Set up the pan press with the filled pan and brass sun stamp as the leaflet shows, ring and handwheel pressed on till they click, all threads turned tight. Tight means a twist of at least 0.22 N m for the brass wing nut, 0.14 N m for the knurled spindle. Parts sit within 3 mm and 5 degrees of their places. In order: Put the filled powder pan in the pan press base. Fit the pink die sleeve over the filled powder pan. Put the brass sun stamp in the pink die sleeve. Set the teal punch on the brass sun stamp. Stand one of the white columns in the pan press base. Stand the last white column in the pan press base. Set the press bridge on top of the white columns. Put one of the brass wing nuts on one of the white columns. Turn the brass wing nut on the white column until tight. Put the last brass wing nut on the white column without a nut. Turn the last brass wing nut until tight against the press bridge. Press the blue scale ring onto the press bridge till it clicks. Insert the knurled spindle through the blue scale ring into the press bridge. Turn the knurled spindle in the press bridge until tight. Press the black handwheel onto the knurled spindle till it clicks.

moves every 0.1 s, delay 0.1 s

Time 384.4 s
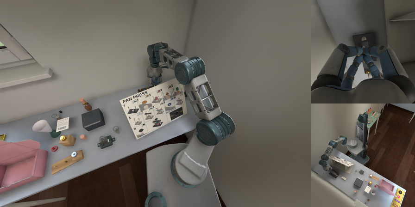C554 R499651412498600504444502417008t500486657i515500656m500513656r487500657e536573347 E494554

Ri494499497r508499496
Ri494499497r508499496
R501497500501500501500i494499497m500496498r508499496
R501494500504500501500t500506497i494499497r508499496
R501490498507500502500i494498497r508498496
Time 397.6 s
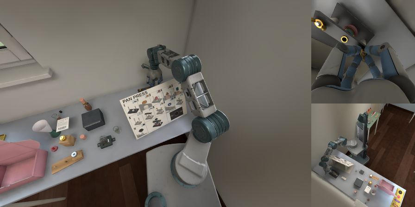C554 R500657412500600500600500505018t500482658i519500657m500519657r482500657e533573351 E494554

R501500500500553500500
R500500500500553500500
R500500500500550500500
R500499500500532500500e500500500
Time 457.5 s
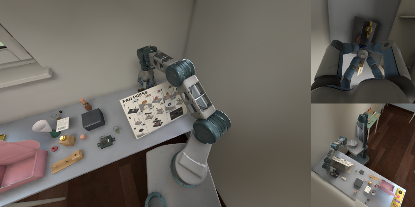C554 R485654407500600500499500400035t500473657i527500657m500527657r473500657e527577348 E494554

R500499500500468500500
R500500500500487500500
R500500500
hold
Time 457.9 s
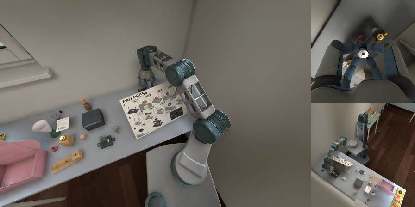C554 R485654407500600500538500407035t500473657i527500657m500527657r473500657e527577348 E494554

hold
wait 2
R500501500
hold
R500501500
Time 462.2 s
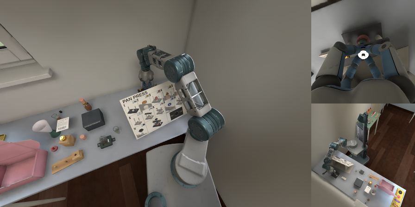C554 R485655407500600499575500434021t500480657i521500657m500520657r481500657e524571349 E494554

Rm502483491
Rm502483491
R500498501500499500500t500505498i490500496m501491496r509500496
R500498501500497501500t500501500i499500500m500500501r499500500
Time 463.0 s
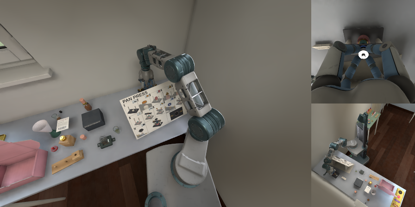C554 R485655407500600500599500483030t500476657i525500658m500525657r476500657e525571349 E494554

R501500500500444500500e503505499
R501500500500444500500t500499500i501500500m500501500r497500500
R500500500500444500500t500499500m500501500
R500500500500444500500t500499500m500501500
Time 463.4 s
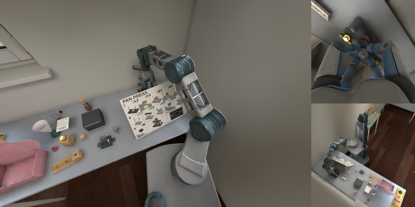C554 R485655407500600500580500560033t500474657i526500658m500526657r474500657e525573349 E494554

R500500500500444500500t500499500m500501500
R501500500500444500500e502503499
R500500500500444500500
R500500500500444500500
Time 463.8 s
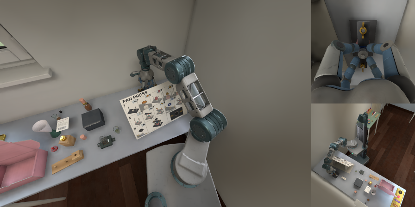C554 R485654407500600500521500598034t500474657i526500658m500527657r473500657e525574349 E494554

R500500500500444500500
R500500500500444500500e502504499
R500500500500444500500
R500500500500444500500
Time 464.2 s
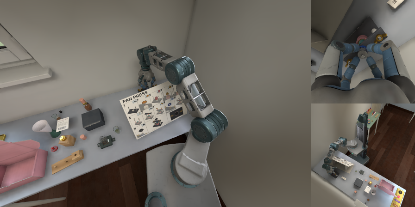C554 R485654407500600500444500583034t500474657i526500658m500527657r473500657e526575349 E494554

R499500500500444500500
R500500500500444500500e501504500
R500500500501444500500
R500500500501444500500
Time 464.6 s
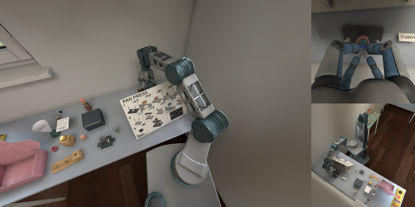C554 R485655407500600500401499516034t500474657i526500658m500527657r473500657e526576349 E494554

R500500499500444500500
R500500500500444500500e502505500
R500500500500444500500
R500500500500444500500
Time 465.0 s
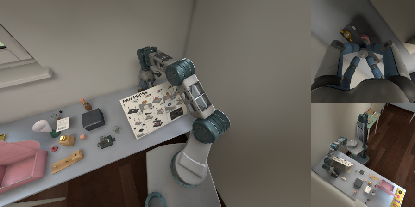C554 R485655407499600500421499439034t500473657i526500658m500527657r473500657e526577349 E494554

R500499500501444500500
R500500500501444500500
R501499500501445500500
R500500500500444500500e500503501
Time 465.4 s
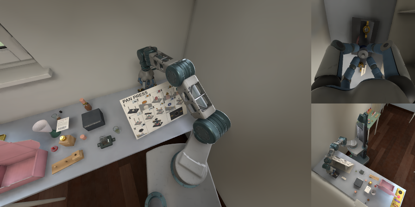C554 R485655407499600500500500400034t500474657i526500658m500527657r473500657e527577348 E494554

R500500500500456500500
R500500500500478500500
hold
hold
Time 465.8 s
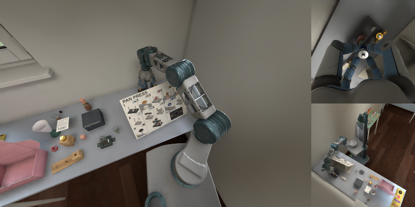C554 R485655407500600500530500404034t500474657i526500658m500527657r473500657e527578349 E494554

hold
R500501500500502500500t500504500i494500499m500495500r505500500
R500501500500503500500
R500501500500504500500t500504500i494500500m500495500r505500500
R500500500500508500500t500504500i501500500m500495500r505500500
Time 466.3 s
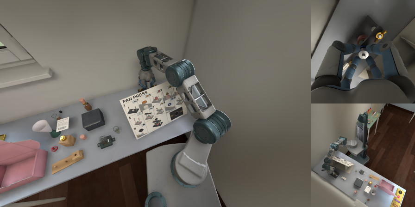C554 R485655407500600500527500404027t500477657i522500657m500523657r477500657e527578349 E494554

R500500499500525500500t500504500i501500500m500499500r505500500
R499500500500544500500t500502501r500500499e500500499
R500500500500555500500t500503498i490500496m500492496r506500497
R501500500500557500500t500508496i483500493m500485493r512500494
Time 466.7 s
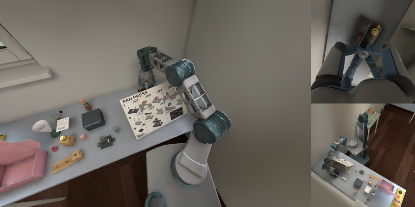C554 R485655407499600500482500402024t500479658i524500658m500522658r479500657e526577348 E494554

R500500500500557500500t500512493i479500490m500481490r517500491
R500499500500557500500i481500491m500482491e499501501
R500499500499557500500
R500499500500557500500r516500492
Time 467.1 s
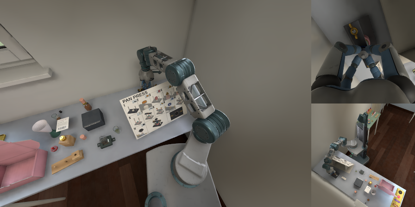C554 R485655407500600500416500446021t500480657i521500657m500520657r481500657e526577349 E494554

R500499499500557500500
R500499499500557500500
R499499499500557500500e499501500
R499499499500557500500
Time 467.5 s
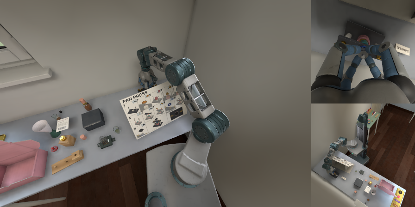C554 R485655407500600500403500526021t500480657i521500657m500520657r481500657e526576348 E494554

R499499499500557500500
R499499500500557500500
R499498500500557501500
R499498500500557501500
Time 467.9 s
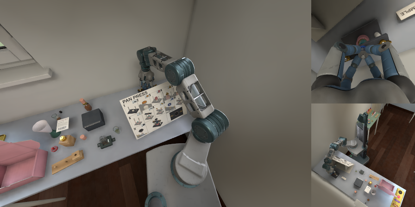C554 R485656407500600500454500589021t500480657i521500657m500520657r481500657e526575349 E494554

R499498500500557500500e500500499
R499498500500557500500
R499498500500557501500
R499498500500557501500
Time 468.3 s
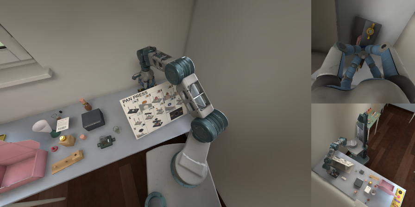C554 R485655407500600500534500594021t500480657i521500657m500520657r481500657e525574349 E494554

R499498500500557500500
R499498500500557500500
R499498501500557500500e500500500
R499498501500557500500
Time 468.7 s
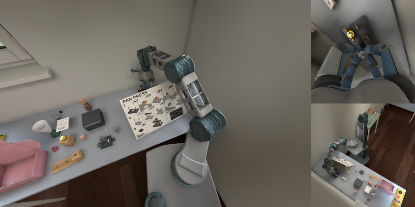C554 R485655406500600500592500538021t500480657i521500657m500520657r481500657e525573349 E494554

R499498501501557501500
R499498501501557501500
R499498501500557500500
R499498501500553500500i481499491m501483492r516499492e499499500
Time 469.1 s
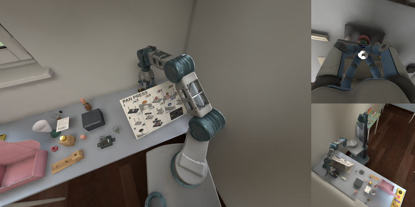C554 R485655407500600500591500458021t500480657i521500657m500520657r481500657e524571349 E494554

R500498500500534500500
R500498500i481499491m501483491r516499492
R500498501500502500500t500509496i484499492m501486493r513499494
Rt500507497i487499494m501488495r511499496
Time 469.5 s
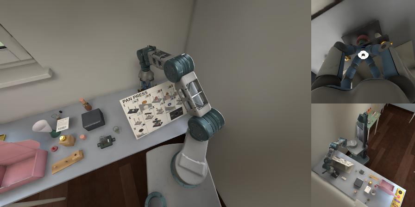C554 R485655407500600500567500426021t500480657i521500657m500520657r480500657e524571349 E494554

Rt500508496i485499493m501486494r513499494
Rt500504498i492500497m501493497r507500497
R500498500501498501500t500501500i499500500m500500499r500500499
R500498500501485501500t500498500i502500500m500502500r498500500
R500499500500464500500t500496500i504500500m500504500r496500500
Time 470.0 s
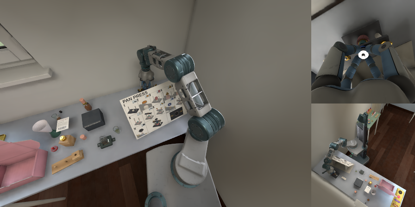C554 R485655407499600501577501437026t500478657i523500658m500523658r478500657e525571349 E494554

R500500500500450499500t500496499i504500499
R500501500500446500500t500498500
R501500500500445500500t500498501m500502500r497500500e503506500
R501500500500444500500i501500500
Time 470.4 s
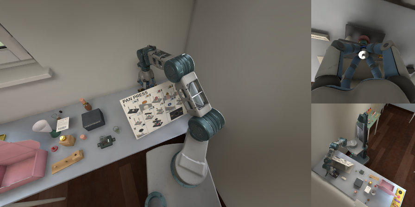C554 R485655407500600500600500500031t500475657i526500657m500525658r475500657e525572349 E494554

R500500500500444500500
R500500500500445500500t500499500r499500500
R500500500500445500500m500501500r499500500
R501500500500445500500
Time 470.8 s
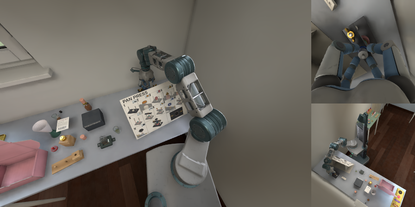C554 R485655407500600500569500572034t500473657i526500657m500526658r474500657e525573349 E494554

R500500500500445500500e502506500
R500500500500445500500
R500500500500445500500
R500500500500444500500
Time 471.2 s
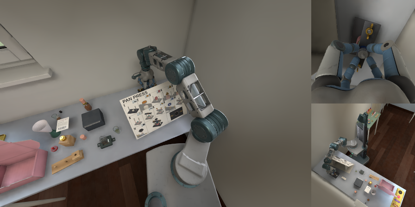C554 R485655407499600500496500600035t500473657i526500657m500527658r473500657e526574349 E494554

R500500500500444500500
R500500500501445500500
R500500500501445500500e501504499
R500500499500445499500
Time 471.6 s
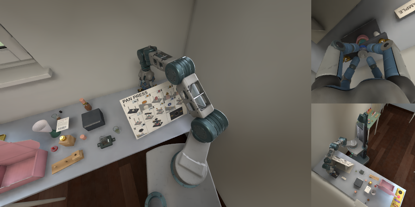C554 R485655407499600500425499566035t500473657i526500657m500527658r473500657e526575349 E494554

R500500499500445499500
R500500500500445500500
R500500500500445500500e501503500
R500499501500445500500
